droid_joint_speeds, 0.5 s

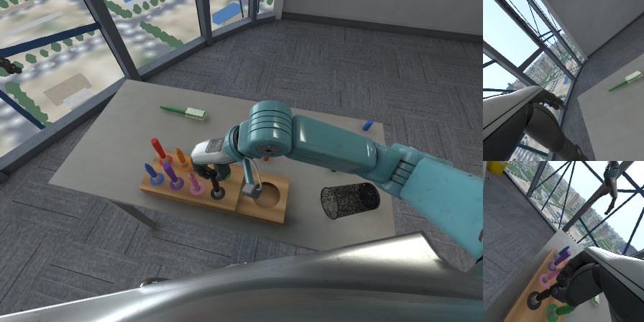R joints 46 25 -62 123 40 -75 16, 364 13 163, 1 3 -100, 48 88 3, 13, tips 15 33 124, 21 60 125, 4 61 125. L joints 44 56 -12 97 60 -76 4, 559 410 308, 14 -3 -99, -98 17 -14, 96, tips 15 12 123, 21 -106 124, 4 -106 125. Torso joints 327. Base. Head -10 60. Camera 127 -12 616, 50 -9 -86, -18 -98 0

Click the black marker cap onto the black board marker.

[-0.06, 0.01, -0.04, -0.06, -0.06, 0.10, -0.04, 0.89, -0.001, -0.008, 0.002, 0.001, 0.002, 0.000, 0.000, 0.002, 0.002, 0.00, 0.00, 0.00, 0.00, 0.00, 0.00, 0.00, 0.00, 0.000, 0.000, 0.000, 0.000, 0.000, 0.000, 0.000, 0.000, 0.000, 0.000, 0.000, 0.000, 0.000, 0.00, 0.00]
